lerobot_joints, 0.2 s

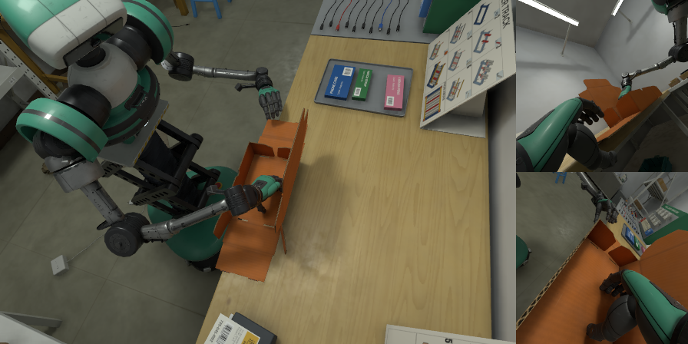R joints 39 29 -30 94 67 -78 -57, 515 -101 18, 15 0 -99, 8 100 2, 65, tips 15 6 125, 20 85 126, 4 87 125, -12 87 121, -28 89 109. L joints -6 24 12 92 128 -72 -99, 420 214 15, 42 -78 -46, -26 39 -88, 64, tips 15 -7 124, 21 -87 125, 4 -86 125, -12 -87 122, -28 -89 109. Torso joints 231. Base. Camera 745 -468 889, -29 44 -85, 94 31 -15
{"right_j1.pos": 39.0, "right_j2.pos": 29.1, "right_j3.pos": -30.3, "right_j4.pos": 94.3, "right_j5.pos": 67.1, "right_j6.pos": -78.4, "right_j7.pos": -56.9, "right_grip.pos": 67, "right_thumb_x.pos": 15.0, "right_thumb_y.pos": 6.2, "right_thumb_z.pos": 124.7, "right_index_x.pos": 20.5, "right_index_y.pos": 85.0, "right_index_z.pos": 126.0, "right_middle_x.pos": 4.1, "right_middle_y.pos": 86.6, "right_middle_z.pos": 124.8, "right_ring_x.pos": -12.4, "right_ring_y.pos": 87.4, "right_ring_z.pos": 121.4, "right_little_x.pos": -27.6, "right_little_y.pos": 88.8, "right_little_z.pos": 109.0, "left_j1.pos": -6.4, "left_j2.pos": 23.9, "left_j3.pos": 11.5, "left_j4.pos": 91.5, "left_j5.pos": 128.5, "left_j6.pos": -72.0, "left_j7.pos": -99.2, "left_grip.pos": 67, "left_thumb_x.pos": 14.8, "left_thumb_y.pos": -7.1, "left_thumb_z.pos": 124.4, "left_index_x.pos": 20.7, "left_index_y.pos": -86.7, "left_index_z.pos": 124.9, "left_middle_x.pos": 3.7, "left_middle_y.pos": -86.4, "left_middle_z.pos": 125.3, "left_ring_x.pos": -12.2, "left_ring_y.pos": -86.5, "left_ring_z.pos": 121.8, "left_little_x.pos": -27.8, "left_little_y.pos": -89.3, "left_little_z.pos": 109.2, "t1.pos": 231.4, "forward.pos": 0.0, "left.pos": 0.0, "turn_left.pos": 0.0}

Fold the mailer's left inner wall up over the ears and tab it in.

{"right_j1.pos": 38.6, "right_j2.pos": 28.9, "right_j3.pos": -30.9, "right_j4.pos": 93.0, "right_j5.pos": 66.4, "right_j6.pos": -77.9, "right_j7.pos": -57.7, "right_grip.pos": 73, "right_thumb_x.pos": 14.2, "right_thumb_y.pos": 2.7, "right_thumb_z.pos": 124.4, "right_index_x.pos": 22.4, "right_index_y.pos": 88.8, "right_index_z.pos": 125.1, "right_middle_x.pos": 4.1, "right_middle_y.pos": 86.7, "right_middle_z.pos": 124.8, "right_ring_x.pos": -12.4, "right_ring_y.pos": 87.4, "right_ring_z.pos": 121.4, "right_little_x.pos": -27.6, "right_little_y.pos": 88.7, "right_little_z.pos": 109.0, "left_j1.pos": -0.8, "left_j2.pos": 25.0, "left_j3.pos": 6.9, "left_j4.pos": 90.0, "left_j5.pos": 127.3, "left_j6.pos": -70.0, "left_j7.pos": -97.3, "left_grip.pos": 67, "left_thumb_x.pos": 14.7, "left_thumb_y.pos": -7.1, "left_thumb_z.pos": 124.4, "left_index_x.pos": 21.4, "left_index_y.pos": -86.5, "left_index_z.pos": 124.4, "left_middle_x.pos": 3.8, "left_middle_y.pos": -87.2, "left_middle_z.pos": 124.8, "left_ring_x.pos": -12.1, "left_ring_y.pos": -86.3, "left_ring_z.pos": 121.6, "left_little_x.pos": -27.8, "left_little_y.pos": -89.4, "left_little_z.pos": 109.4, "t1.pos": 231.0, "forward.pos": 0.1, "left.pos": 0.0, "turn_left.pos": 0.0}
